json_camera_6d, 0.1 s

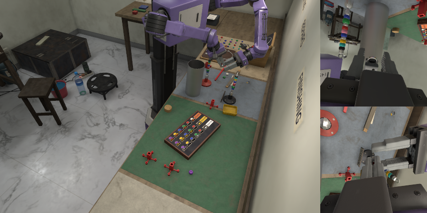R 368 -256 1270, 51 59 63, 86 -40 -32, 5. L 393 -243 1285, -86 40 32, 7 70 -71, 38. Base. Camera 930, -1 -71 -70
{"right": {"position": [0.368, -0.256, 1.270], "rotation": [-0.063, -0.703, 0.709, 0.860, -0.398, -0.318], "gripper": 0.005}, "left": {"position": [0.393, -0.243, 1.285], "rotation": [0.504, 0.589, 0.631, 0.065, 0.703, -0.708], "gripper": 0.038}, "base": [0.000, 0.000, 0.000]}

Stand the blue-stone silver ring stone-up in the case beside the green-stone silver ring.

{"right": {"position": [0.361, -0.261, 1.261], "rotation": [-0.062, -0.703, 0.709, 0.860, -0.398, -0.319], "gripper": 0.000}, "left": {"position": [0.407, -0.245, 1.287], "rotation": [0.519, 0.592, 0.617, 0.056, 0.696, -0.715], "gripper": 0.038}, "base": [0.000, 0.000, 0.000]}
